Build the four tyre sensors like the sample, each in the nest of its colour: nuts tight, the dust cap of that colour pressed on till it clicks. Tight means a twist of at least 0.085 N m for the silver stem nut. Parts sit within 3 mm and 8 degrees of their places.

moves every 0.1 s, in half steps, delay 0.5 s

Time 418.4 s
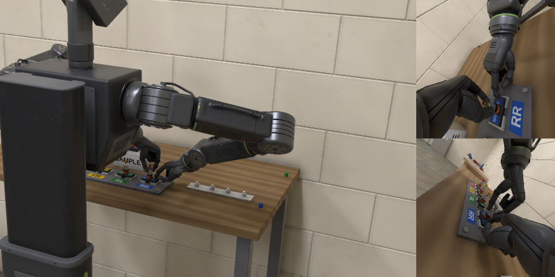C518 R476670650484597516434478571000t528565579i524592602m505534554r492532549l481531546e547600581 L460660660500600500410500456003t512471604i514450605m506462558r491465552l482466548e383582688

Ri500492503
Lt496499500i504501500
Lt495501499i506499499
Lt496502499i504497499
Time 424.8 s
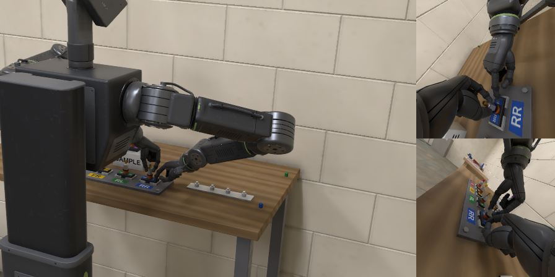C518 R476670650484597516434478571000t528565579i524592602m505534554r492532549l481531546e547600581 L460660660500600500410500456000t507469605i520452605m506462558r491465552l482466548e383582688

Lt511506500i490495500
Ri499491503 Lt510503499i490498499
Ri499492503 Lt506497499i495504499
Lt502489497i499511497
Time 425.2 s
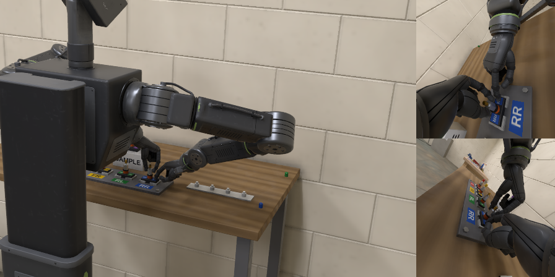C518 R476670650484597516434478571000t528565579i524592602m505534554r492532549l481531546e547600581 L460660660500600500410500456000t502470605i524451605m506462558r491465552l482466548e383582688

Lt501484496i502515496
Lt498486496i502514496
Li502514496
Lt498486495
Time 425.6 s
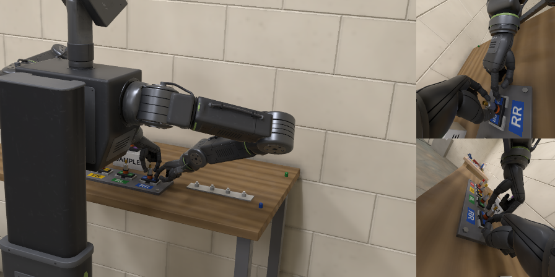C518 R476670650484597516434478571000t528565579i525592602m505534554r492532549l481531546e547600581 L460660660500600500410500456009t512475605i515445605m506462558r491465552l482466548e383582688

L497500500t499485496i503514495
hold
Lt500484496i503514495
Lt501483496
